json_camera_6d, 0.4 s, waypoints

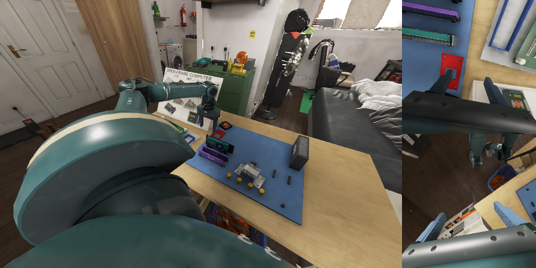R 397 250 17, 0 76 65, -54 -55 64, 110. L 37 -37 721, 0 76 65, -80 -38 45, 72. Base. Head 57 40. Camera 498, 0 -77 -64
{"right": {"position": [0.397, 0.250, 0.017], "rotation": [-0.840, 0.356, -0.409, -0.542, -0.545, 0.640], "gripper": 0.110}, "left": {"position": [0.037, -0.037, 0.721], "rotation": [-0.594, 0.522, -0.612, -0.805, -0.382, 0.454], "gripper": 0.072}, "base": [0.000, 0.000, 0.000], "head": [0.997, 0.698]}

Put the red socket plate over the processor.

{"right": {"position": [0.397, 0.250, 0.017], "rotation": [-0.841, 0.355, -0.409, -0.542, -0.546, 0.639], "gripper": 0.110}, "left": {"position": [0.090, -0.022, 0.721], "rotation": [-0.589, 0.523, -0.616, -0.808, -0.380, 0.451], "gripper": 0.072}, "base": [0.000, 0.000, 0.000], "head": [0.996, 0.697]}
